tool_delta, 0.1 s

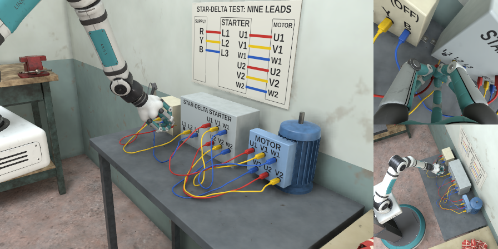R -69 407 1090, 57 73 37, 33 21 -92, 8, tips 0 -12 140, 4 -2 137, 6 8 139, -4 13 141, -11 -9 141. Base. Camera 493, 0 35 94, 100 0 0

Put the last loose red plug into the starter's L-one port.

R505507514500500499492t500509493i489505491m490487487r508481485l518512484 B500500500
